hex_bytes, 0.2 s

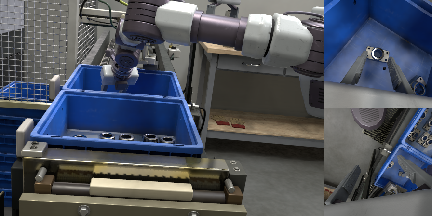R 186 92 1176, 0 100 0, -70 0 -71, 104. L -139 337 1258, -25 74 62, 92 -1 38, 54. Camera 1238, 3 28 96, 100 -10 0

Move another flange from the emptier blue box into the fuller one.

8008008008008008000008238068BF8008008007AA
